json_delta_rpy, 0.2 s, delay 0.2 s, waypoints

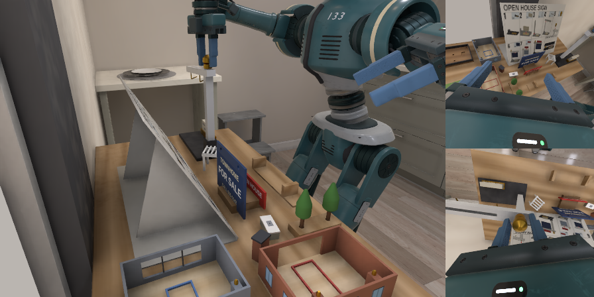R 454 -48 286, -1 2 -100, -34 94 2, 38. L 356 431 302, 69 -48 -54, -55 -84 3, 110. Base. Camera 722 765 394, -33 -86 -40, -93 36 -1

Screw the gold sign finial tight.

{"right": {"position": {"x": 0.0, "y": 0.2, "z": 0.6}, "rotation": {"roll": 0.0, "pitch": 0.0, "yaw": 5.8}, "grip": 0.00}, "left": {"position": {"x": -0.1, "y": 0.1, "z": 0.2}}, "base": {"forward": -0.5, "left": -0.3, "turn_left": 0.0}}
